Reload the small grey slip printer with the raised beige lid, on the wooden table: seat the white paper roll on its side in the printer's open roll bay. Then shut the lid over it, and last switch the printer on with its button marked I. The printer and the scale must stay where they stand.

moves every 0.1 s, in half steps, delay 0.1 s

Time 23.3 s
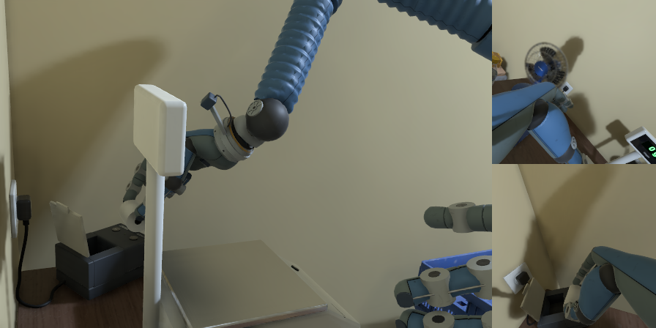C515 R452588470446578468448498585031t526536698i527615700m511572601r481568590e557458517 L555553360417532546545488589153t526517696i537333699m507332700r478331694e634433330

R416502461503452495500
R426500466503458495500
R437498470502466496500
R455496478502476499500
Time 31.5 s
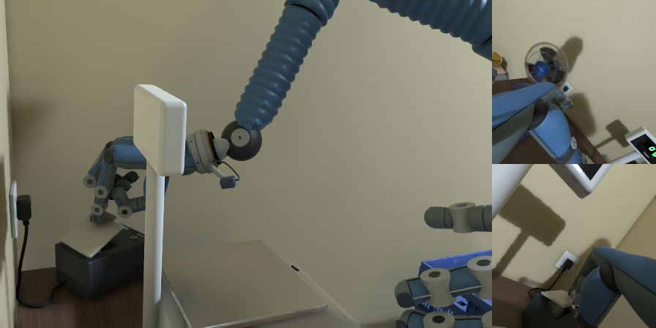C515 R438594464447585502415448490000t537570629i532577699m511570620r481564607e553463501 L555553360417532546545488589153t526517696i537333699m507332700r478331694e634433330

R515548514
R508538506
R505530503
R504520502
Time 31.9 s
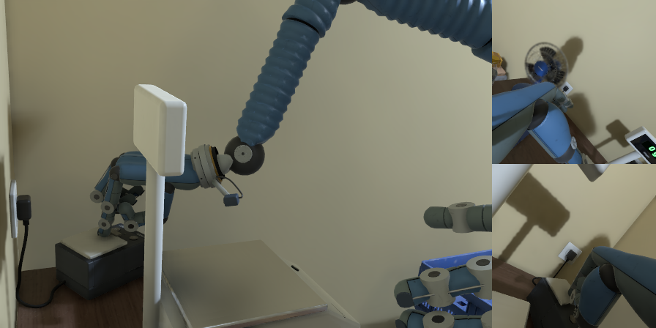C515 R440602467448585505415448489000t537570629i532577699m511570620r481564607e552468500 L555553360417532546545488589153t526517696i537333699m507332700r478331694e634433330

hold
hold
hold
R504512502
Ri500498499
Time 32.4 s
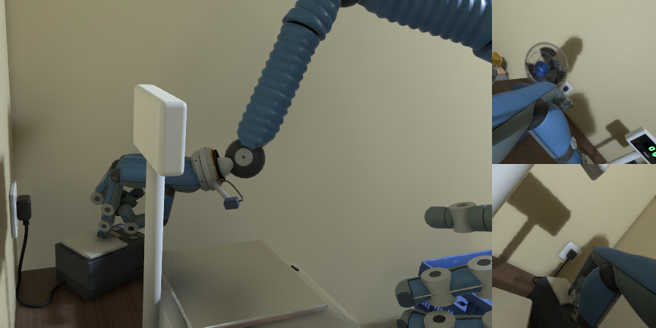C515 R440602467447585505415448489000t537570629i531578699m511570620r481564607e551470500 L555553360417532546545488589153t526517696i537333699m507332700r478331694e634433330

hold
R505506503
R507494505i501496499
R512478508i501497499
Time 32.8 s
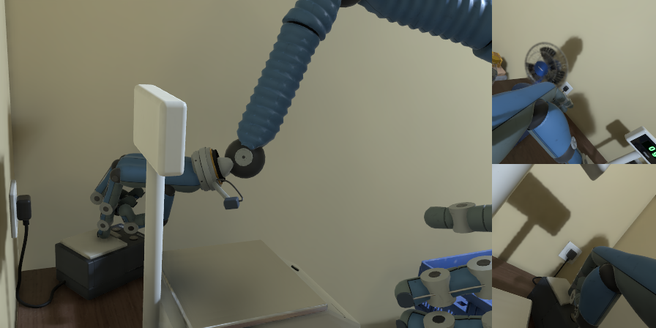C515 R440602467447585505415448489000t537570629i531578699m511570620r481564607e551470500 L555553360417532546545488589153t526517696i537333699m507332700r478331694e634433330

R520458511i501496499
R534450515i500498499e511462519
R550454518i499500500e512462524
R560474520i499501500e510474523
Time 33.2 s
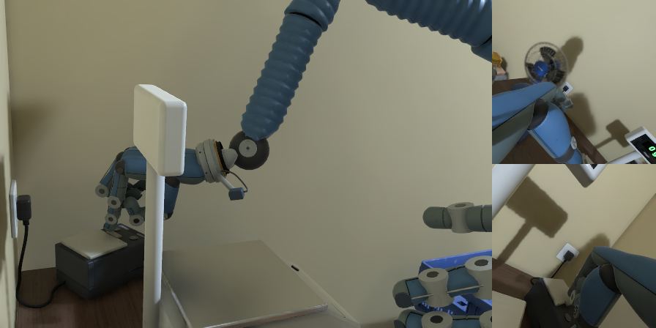C515 R443598469448585505415448489000t537569629i532576698m511570620r481564607e553465502 L555553360417532546545488588153t526517696i537333699m507332700r478331694e634433330

R562494520e504490517
R551510516e498508510
R536524511e493520501
R521530506i500501501e489532494
